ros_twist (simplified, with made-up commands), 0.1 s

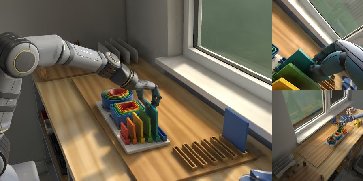R 564 144 135, 18 -1 -98, 98 -7 18, 2, tips 13 32 104, 18 46 105, 4 47 105. Base. Camera 138 -840 651, 33 86 -39, 93 -37 -4

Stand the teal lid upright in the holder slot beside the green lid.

twist: {linear: {x: 0.002, y: 0.003, z: -0.021}, angular: {x: 0.00, y: 0.00, z: 0.00}}
gripper: {position: 0.000}
thumb: {thumb_x: 0.000, thumb_y: 0.000, thumb_z: 0.000}
index: {index_x: 0.000, index_y: 0.000, index_z: 0.000}
middle: {middle_x: 0.000, middle_y: 0.000, middle_z: 0.000}
cmd_vel: {linear: {x: 0.000, y: 0.000}, angular: {z: 0.00}}
